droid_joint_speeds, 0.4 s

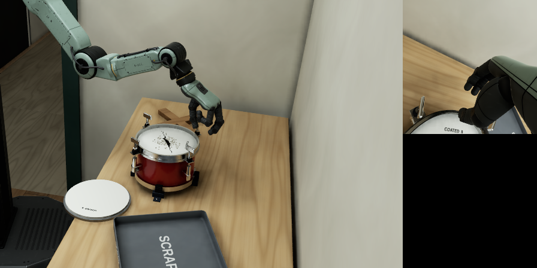R joints 33 41 74 3 -78 -5, 718 -383 1027, 0 0 -100, 88 -47 0, 40, tips 19 26 148, 31 85 150, 8 86 150, -14 49 79. Torso joints 709. Base. Camera 498 -1891 1848, 12 86 -49, 99 -9 9

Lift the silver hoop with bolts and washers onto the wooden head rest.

[-0.30, -0.10, 0.19, -0.19, -0.08, 0.28, 0.65, 0.000, 0.000, 0.000, 0.000, 0.000, 0.000, 0.000, 0.000, 0.000, 0.000, 0.000, 0.000, 0.000, 0.000, 0.000, 0.000]
